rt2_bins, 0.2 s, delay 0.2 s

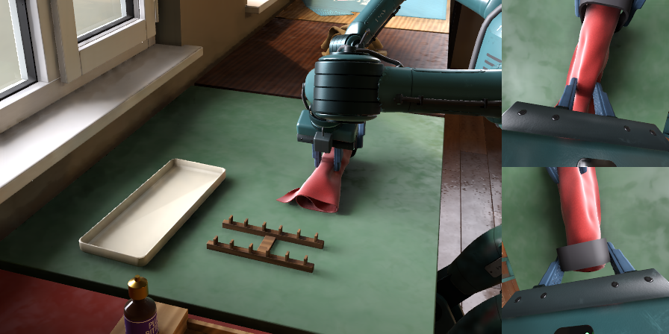R 396 -113 826, -10 36 -93, 99 -1 -12, 70. L 402 17 836, 0 -38 -92, -100 2 0, 30. Base. Camera 222 1093 1380, 27 -85 -46, -95 -32 2

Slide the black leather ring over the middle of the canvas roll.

0 128 137 130 132 126 128 106 128 127 133 131 128 128 199 128 128 128
